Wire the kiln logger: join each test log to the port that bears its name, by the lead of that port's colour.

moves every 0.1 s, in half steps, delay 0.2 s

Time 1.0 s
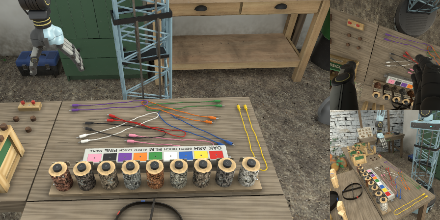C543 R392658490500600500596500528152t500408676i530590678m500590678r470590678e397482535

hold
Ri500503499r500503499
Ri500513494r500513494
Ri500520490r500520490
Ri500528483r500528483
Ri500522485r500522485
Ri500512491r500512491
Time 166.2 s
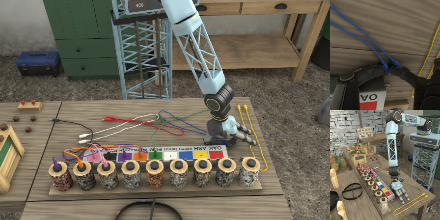C543 R560732449518598502598482511013t500485657i530625657m500521660r470625657e496564479

Rt500503500
Rt500503500
Rt500499500
Rt500504496i500497503m500488494r500496503
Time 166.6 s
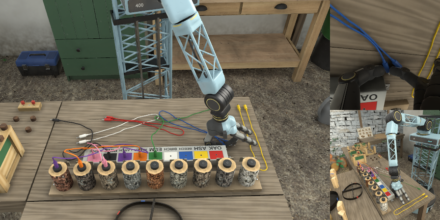C543 R560732449518598502598482511010t500488658i530625657m500521660r470625657e496564479

Rt500512491i500493506m500476486r500493506
Rt500518487m500469480r500493506
Ri500492506m500472482r500492506
Rt500519487i500492506m500471482r500492506
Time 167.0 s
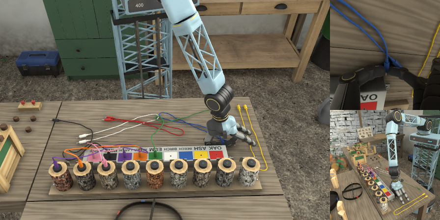C543 R560732449518598502598482511006t500488657i530622659m500517658r470622659e496564479

Rt500520486i500492506m500471481r500492506
Ri500492505r500492505
Ri500492505r500492505
Ri500492505r500492505
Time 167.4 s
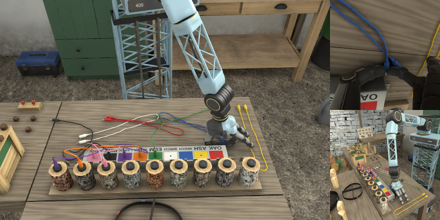C543 R560732449518598502598482511005t500489658i530611667m500517659r470611668e496564479

Ri500492505r500492505
R500492500i500493504r500493504
R500476500
R500444500
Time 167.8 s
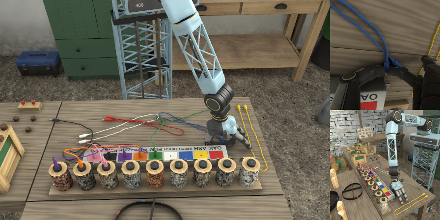C543 R560731449518598502598482511005t500489658i530602673m500517659r470602674e496564479

R500408500
R500382500498496501500t500519485i500498501r500498500
R496372501495490504500
R494372500484478511500r500498501
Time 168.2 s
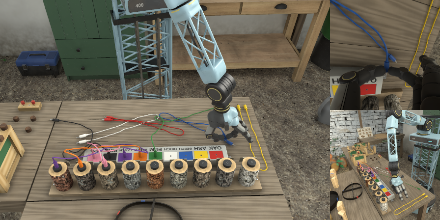C543 R560720449518598501598482511005t500489658i530599675m500517659r470599675e494555482

R484380496475462520500e519390559
R474396491467450528500e529402562
R460416483464444535500
R448434478466442541500
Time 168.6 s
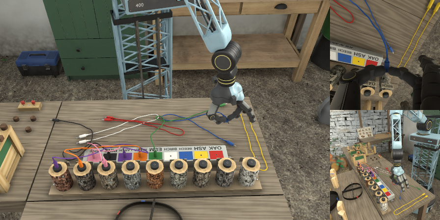C543 R558693448511599492595492529005t500489658i530597676m500517659r470596676e494531492

R440450474468440547500
R428466469471442552500
R421482465474446555500
R420494463477448559500
